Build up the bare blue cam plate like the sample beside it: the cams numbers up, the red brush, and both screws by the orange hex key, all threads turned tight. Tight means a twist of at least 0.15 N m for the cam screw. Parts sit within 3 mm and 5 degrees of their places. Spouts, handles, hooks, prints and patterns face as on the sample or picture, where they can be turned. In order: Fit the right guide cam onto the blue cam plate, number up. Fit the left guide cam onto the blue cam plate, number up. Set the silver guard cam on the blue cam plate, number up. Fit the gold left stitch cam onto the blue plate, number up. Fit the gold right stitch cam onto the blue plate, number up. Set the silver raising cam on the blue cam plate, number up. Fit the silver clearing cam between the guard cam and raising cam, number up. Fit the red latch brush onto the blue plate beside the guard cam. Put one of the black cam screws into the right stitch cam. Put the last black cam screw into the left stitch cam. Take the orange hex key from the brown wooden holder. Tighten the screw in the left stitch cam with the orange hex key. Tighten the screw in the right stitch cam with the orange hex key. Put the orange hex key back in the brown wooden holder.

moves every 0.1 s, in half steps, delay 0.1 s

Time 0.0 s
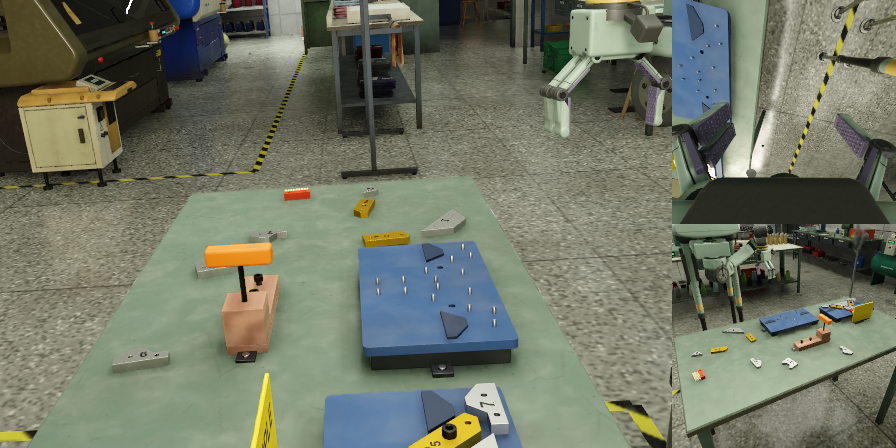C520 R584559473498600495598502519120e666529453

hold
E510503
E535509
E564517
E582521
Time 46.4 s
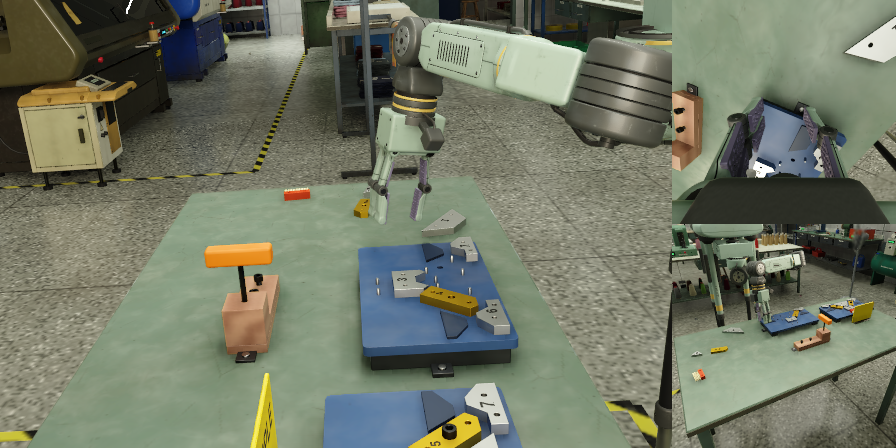C520 R519593511480598501594519528051e568539428

R473508629501540502500e404500585
R474510630500538494500e403502604
R476512626493534481500e404504621
R477516627489532474500e409508641
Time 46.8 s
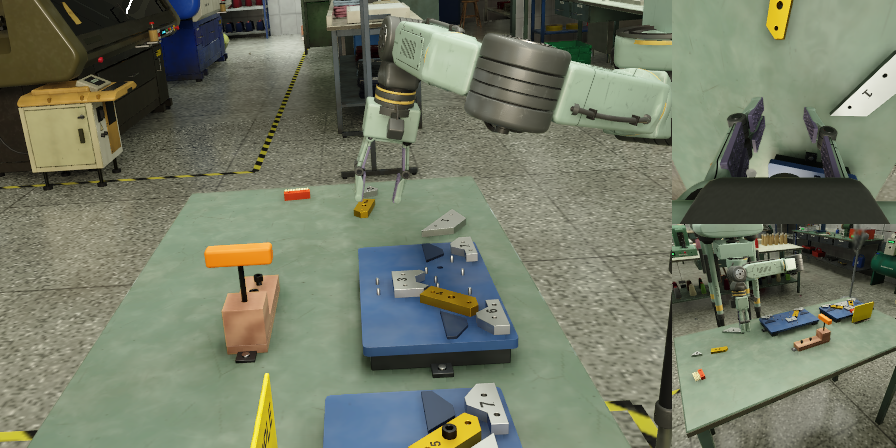C520 R513594540481598507598520498051e546538447

R479520613488526476500e430514632
R483522599490520483500e449516617
R488518565496510491500e471514575
R492514535e488508536
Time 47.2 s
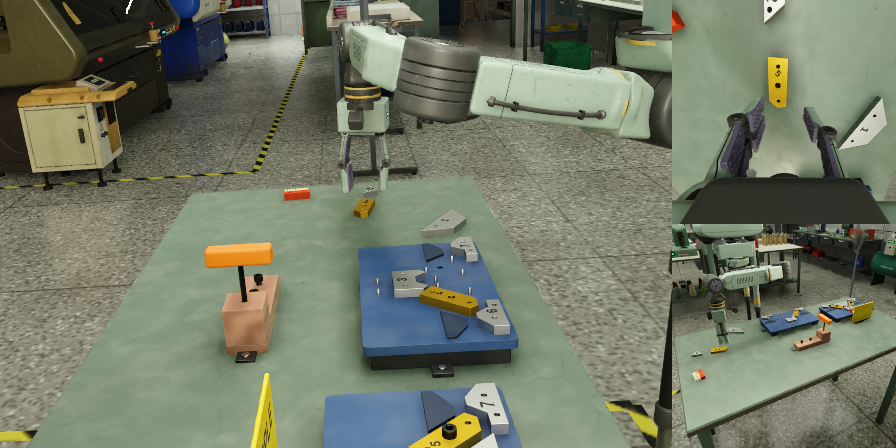C520 R509598565499600500597501477051e530540476

R495506511
R498502501
R498500499
hold
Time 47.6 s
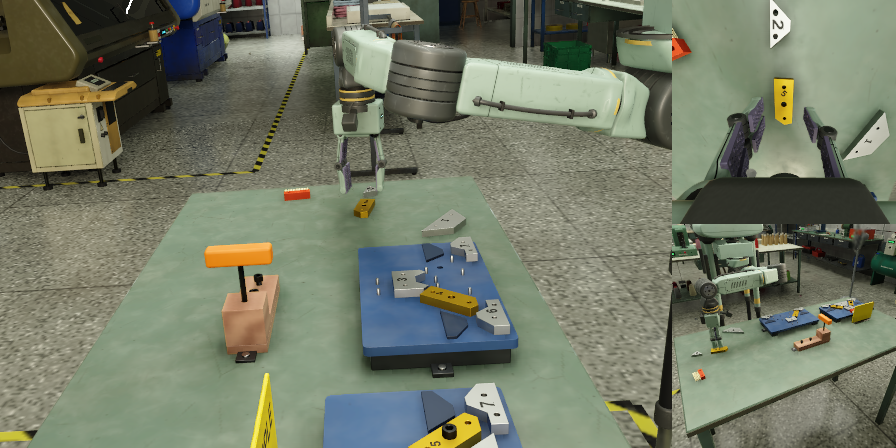C520 R508600569500600500597500476051e528541481

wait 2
R500514500
R500528500
R500536500
R500536500500500500465
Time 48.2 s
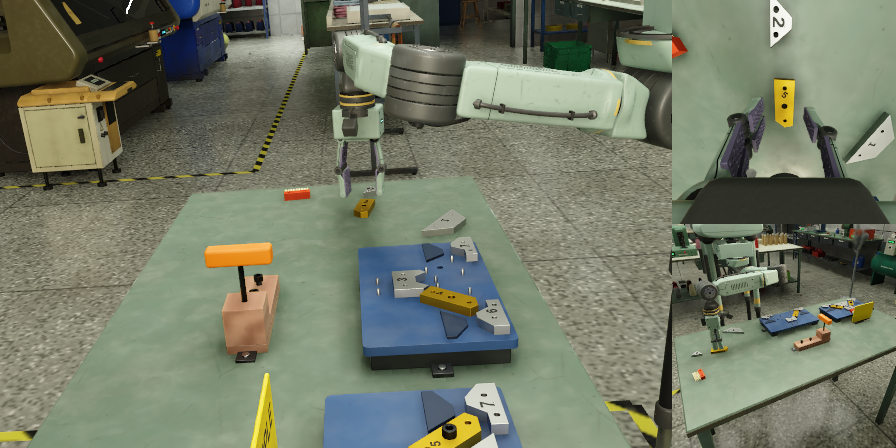C520 R508603569500600500597500476051e528543481

R500526500
R500516500
hold
hold
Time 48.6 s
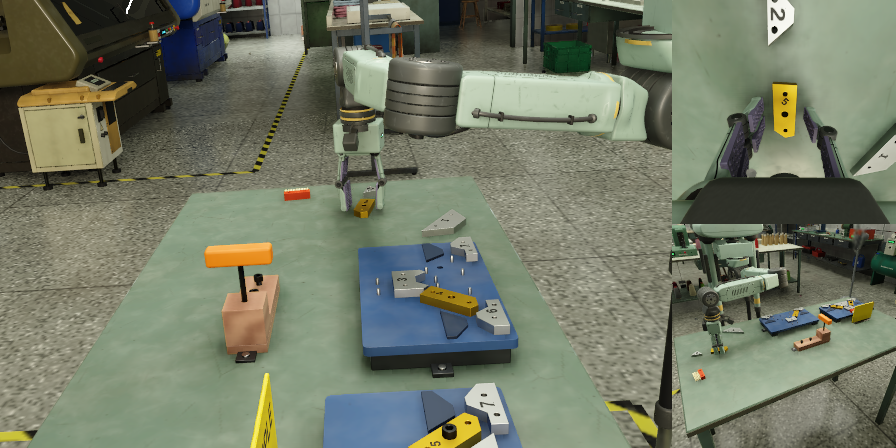C520 R508609569500600500597500476051e527546481

hold
R500500500
hold
hold
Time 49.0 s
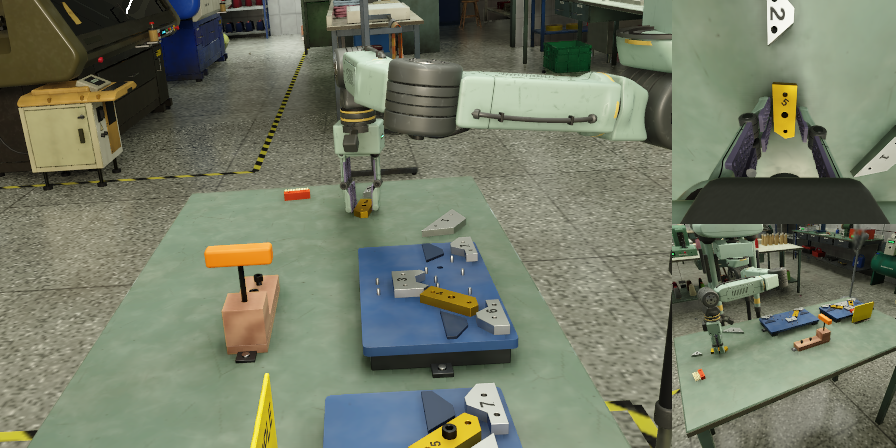C520 R508609569500600500597500476029e527546481

R498490499500500500490
R497476497501496502490
R497462482504484507500e511474474
R499454465508468510500e522464452
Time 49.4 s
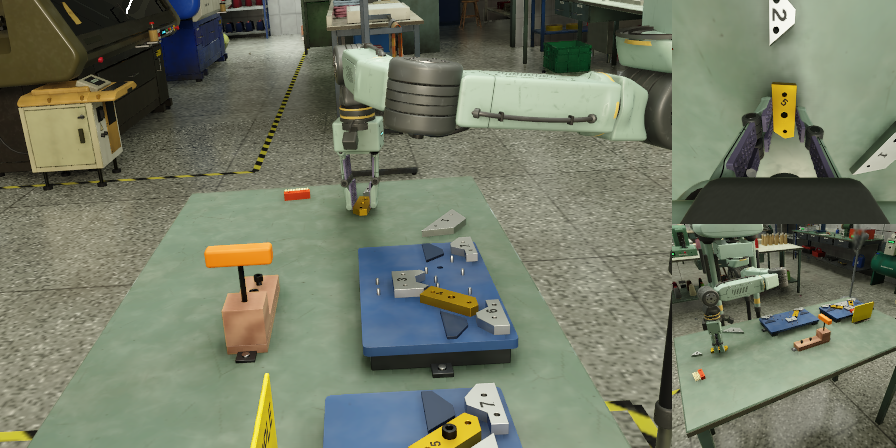C520 R508607569499600501597501477028e527545480

R503454443514454518500e537462417
R509458424520442526500
R513464408524428525500
R518472399526418518500
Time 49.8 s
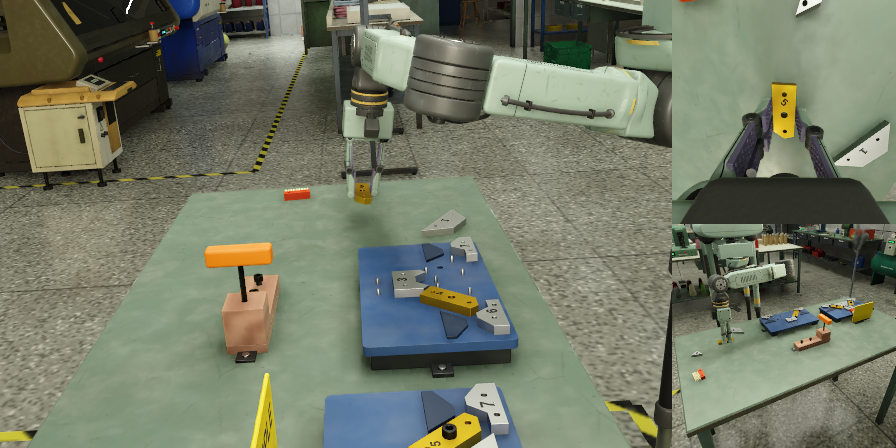C520 R508597558484598508598515510028e535538464

R520480398520414503500e574486406
R522484398515412490500e568484427
R521488402513412485500e563490438
R523492403513412485500e567488444
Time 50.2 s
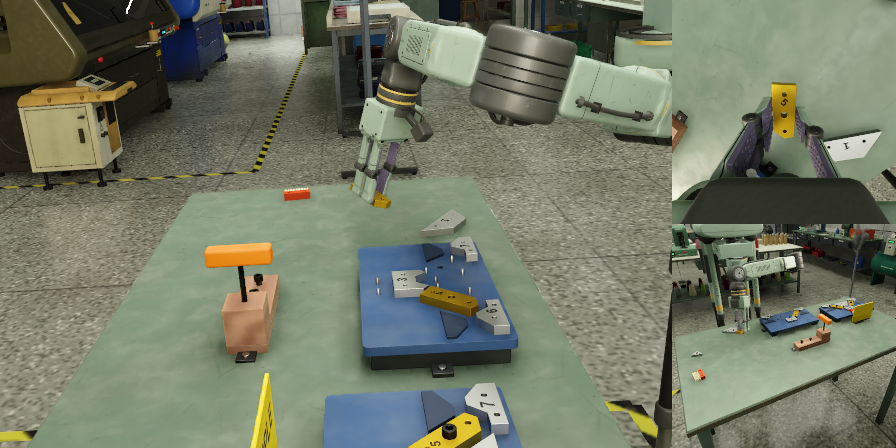C520 R513593535473596509571514569028e552535442

R525496401513412485500e573490446
R527496402512410487500e576492449
R530498398509410482500e579492453
R533500397508414479500e579492462
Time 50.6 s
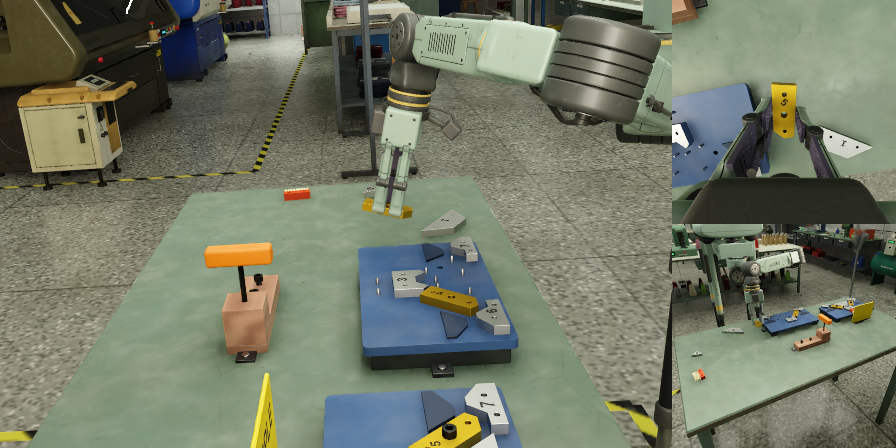C520 R518592514479598503513500599028e568534429

R535504398506420477500e578496466
R535508402504430476500e574498471
R535512412503444482500e571502476
R532514428501458490500e566506479
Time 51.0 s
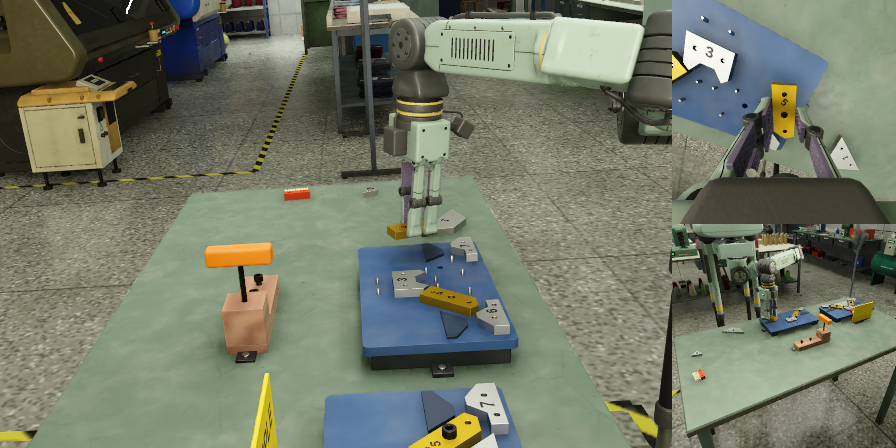C520 R526593492495600500455498589028e585533421

R526510451500476494500e547506486
R515506475e527502493
R507504491
hold
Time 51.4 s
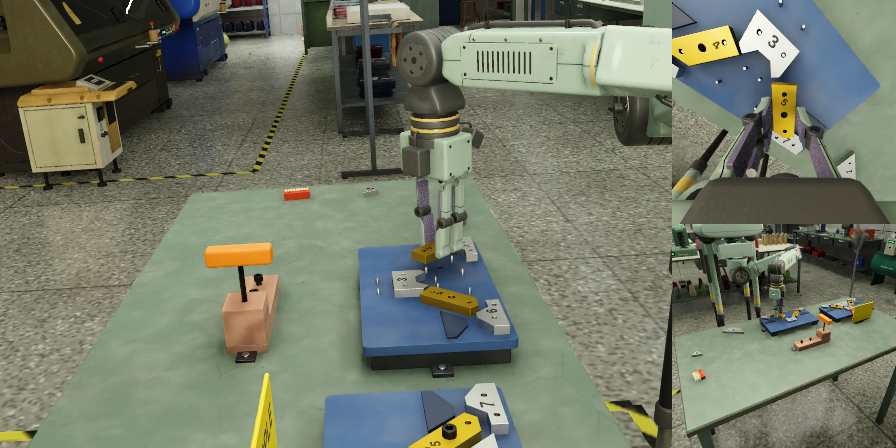C520 R531595480500600500438500578028e597534418

R500500500
R500500500
hold
hold
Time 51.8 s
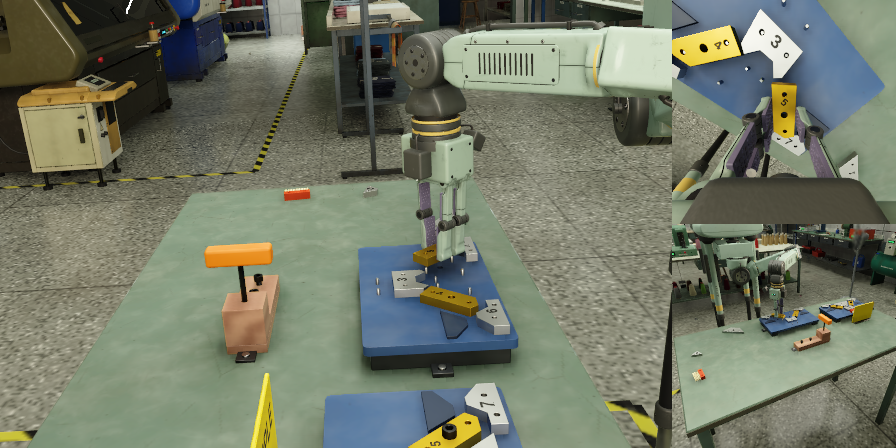C520 R531596480500600500438500578028e597534418

hold
R500504500
R500510500
R500512500
R500512500
